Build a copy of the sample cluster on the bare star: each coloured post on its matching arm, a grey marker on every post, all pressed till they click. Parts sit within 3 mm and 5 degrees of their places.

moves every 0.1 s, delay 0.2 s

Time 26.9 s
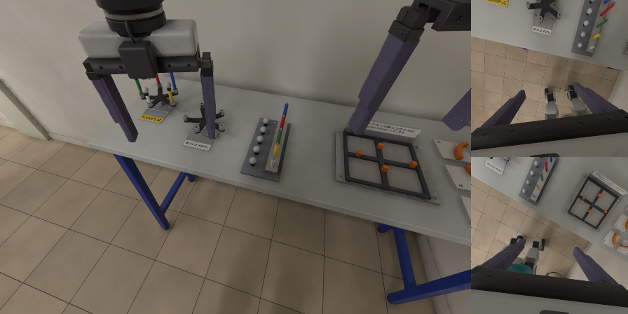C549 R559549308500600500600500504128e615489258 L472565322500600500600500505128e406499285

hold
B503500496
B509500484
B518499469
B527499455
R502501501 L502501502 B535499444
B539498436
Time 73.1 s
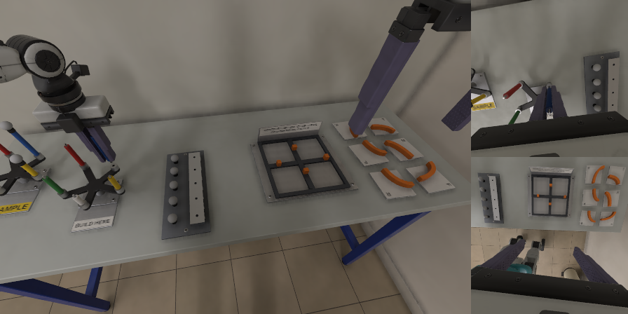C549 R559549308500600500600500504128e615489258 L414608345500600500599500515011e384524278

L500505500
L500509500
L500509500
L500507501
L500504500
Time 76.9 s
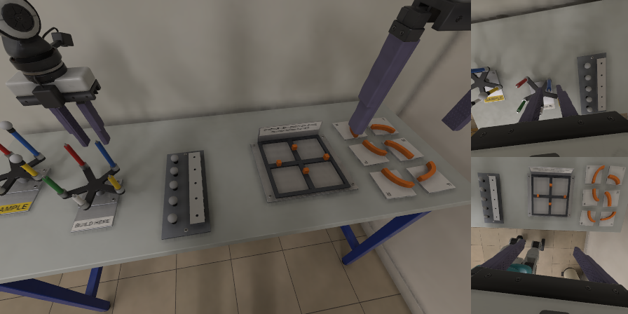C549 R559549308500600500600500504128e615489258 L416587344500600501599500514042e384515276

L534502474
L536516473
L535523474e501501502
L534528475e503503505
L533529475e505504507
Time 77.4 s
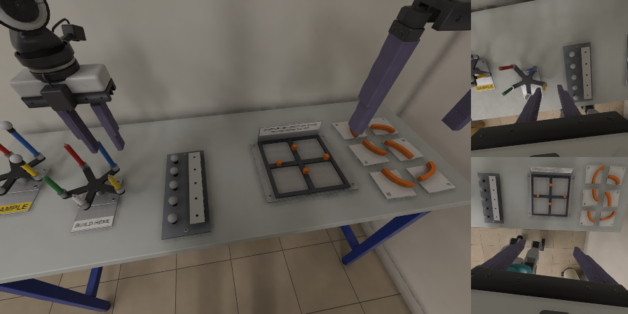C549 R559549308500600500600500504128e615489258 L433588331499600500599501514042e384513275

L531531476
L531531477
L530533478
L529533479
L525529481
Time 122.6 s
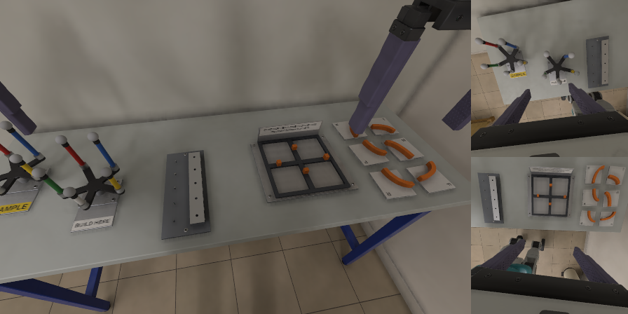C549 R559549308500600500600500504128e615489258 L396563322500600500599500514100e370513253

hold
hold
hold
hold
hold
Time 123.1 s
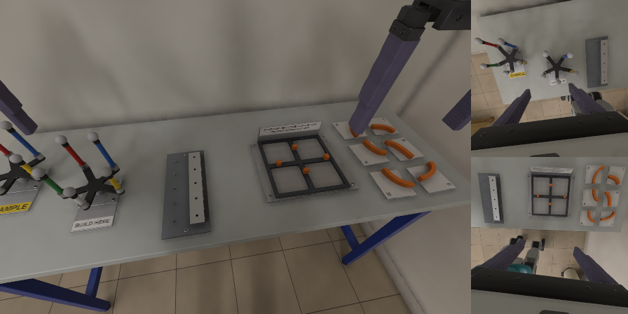C549 R559549308500600500600500504128e615489258 L396563322500600500599500514100e370513253

hold
hold
hold
hold
hold
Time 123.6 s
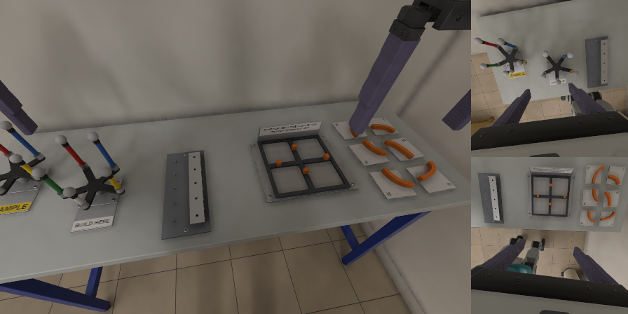C549 R559549308500600500600500504128e615489258 L396563322500600500599500514100e370513253

done
